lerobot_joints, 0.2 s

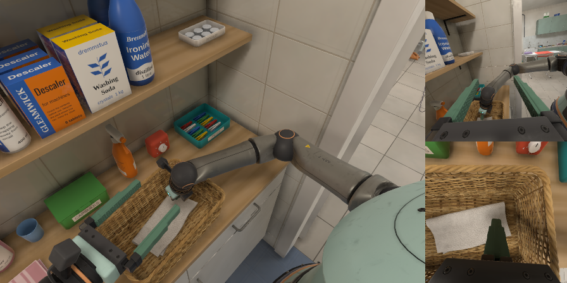R joints 80 15 -88 80 -121 83 71, 554 -56 961, 36 -8 -93, -9 -99 5, 0. L joints 45 43 -7 121 -66 65 -22, 388 96 1314, 19 -98 -7, -98 -18 -4, 80. Torso joints 413. Camera 141 200 1725, 48 -49 -73, -72 -69 -1
{"right_j1.pos": 80.0, "right_j2.pos": 14.8, "right_j3.pos": -88.4, "right_j4.pos": 80.0, "right_j5.pos": -120.5, "right_j6.pos": 83.1, "right_j7.pos": 71.4, "right_grip.pos": 0, "left_j1.pos": 45.0, "left_j2.pos": 42.6, "left_j3.pos": -7.0, "left_j4.pos": 120.7, "left_j5.pos": -66.5, "left_j6.pos": 64.6, "left_j7.pos": -21.8, "left_grip.pos": 100, "t1.pos": 412.6}

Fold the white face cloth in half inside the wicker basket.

{"right_j1.pos": 79.5, "right_j2.pos": 15.5, "right_j3.pos": -88.7, "right_j4.pos": 80.1, "right_j5.pos": -121.1, "right_j6.pos": 81.6, "right_j7.pos": 70.4, "right_grip.pos": 21, "left_j1.pos": 45.0, "left_j2.pos": 42.6, "left_j3.pos": -7.1, "left_j4.pos": 120.7, "left_j5.pos": -66.5, "left_j6.pos": 64.6, "left_j7.pos": -21.8, "left_grip.pos": 100, "t1.pos": 412.6}
